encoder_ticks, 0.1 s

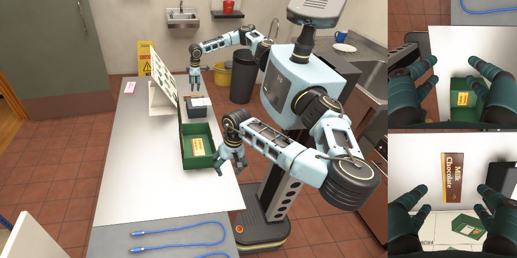R joints 94 96 -110 102 86 -74 -84, 365 -508 101, 0 0 -100, 0 100 0, 75, tips 19 -45 131, 19 46 131, -19 45 131, -19 -45 131. L joints 108 73 -108 135 93 -86 -118, 344 237 195, 0 0 -100, 100 0 0, 46, tips 18 32 131, 19 -31 131, -19 -32 131, -19 31 131. Torso joints 776. Base. Camera 548 727 834, -11 -74 -66, -99 13 2
3117,3142,798,3205,3030,1204,1093,75,19,-45,131,19,46,131,-19,45,131,-19,-45,131,3272,2880,818,3589,3104,1073,700,46,18,32,131,19,-31,131,-19,-32,131,-19,31,131,776,0,0,2048

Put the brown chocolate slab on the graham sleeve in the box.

3106,3132,785,3195,3030,1228,1096,76,19,-47,131,19,47,131,-19,47,131,-19,-47,131,3272,2880,818,3589,3104,1073,700,47,18,31,130,19,-31,131,-19,-32,131,-19,31,131,776,0,0,2048
